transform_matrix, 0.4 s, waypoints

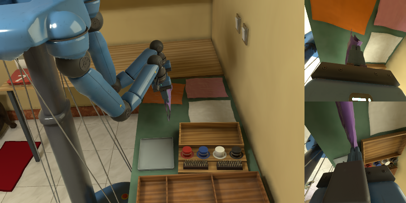R 396 182 952, 19 -2 -98, 98 -8 19, 2. L 413 375 951, 19 -1 -98, 98 -9 19, 2. Base. Camera 345 -1132 1798, -1 84 -54, 100 -4 -9
right matrix: 0.086 0.978 0.190 0.396 0.996 -0.084 -0.019 0.182 -0.002 0.191 -0.982 0.952; gripper: 0.002
left matrix: 0.088 0.979 0.185 0.413 0.996 -0.087 -0.013 0.375 0.004 0.186 -0.983 0.951; gripper: 0.002
base: 0.000 0.000 0.000

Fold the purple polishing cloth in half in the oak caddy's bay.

right matrix: 0.087 0.978 0.191 0.396 0.996 -0.084 -0.020 0.182 -0.003 0.192 -0.981 0.952
left matrix: 0.088 0.979 0.186 0.413 0.996 -0.087 -0.013 0.375 0.004 0.186 -0.982 0.952; gripper: 0.001
